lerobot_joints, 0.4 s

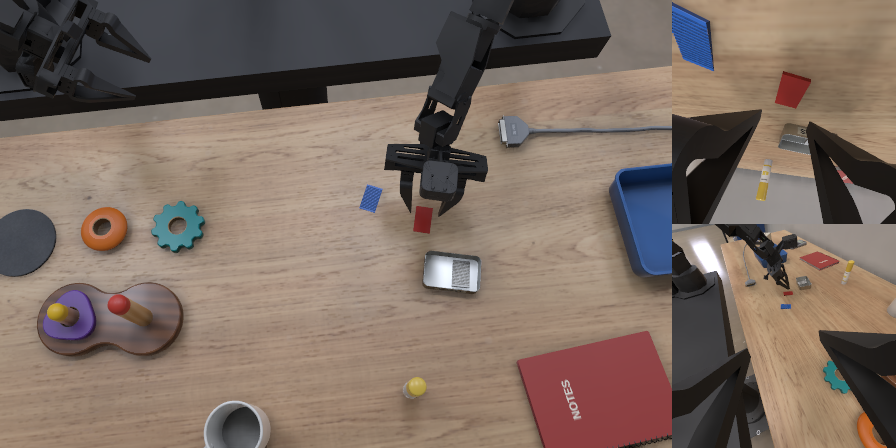R joints 32 -22 134 64 35 89, 305 -193 240, 29 79 -54, 96 -26 13, 66. L joints 36 21 108 -25 25 42, 477 211 50, 48 -13 -87, 25 97 0, 44. Camera 788 55 894, -34 1 -94, 11 99 -3
{"right_j1.pos": 31.8, "right_j2.pos": -22.3, "right_j3.pos": 134.1, "right_j4.pos": 64.4, "right_j5.pos": 35.4, "right_j6.pos": 88.6, "right_grip.pos": 100, "left_j1.pos": 36.0, "left_j2.pos": 21.3, "left_j3.pos": 108.2, "left_j4.pos": -24.9, "left_j5.pos": 24.8, "left_j6.pos": 41.6, "left_grip.pos": 66}

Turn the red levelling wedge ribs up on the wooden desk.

{"right_j1.pos": 31.8, "right_j2.pos": -22.3, "right_j3.pos": 134.1, "right_j4.pos": 64.4, "right_j5.pos": 35.4, "right_j6.pos": 88.6, "right_grip.pos": 100, "left_j1.pos": 35.8, "left_j2.pos": 21.7, "left_j3.pos": 108.4, "left_j4.pos": -25.1, "left_j5.pos": 24.2, "left_j6.pos": 41.8, "left_grip.pos": 66}
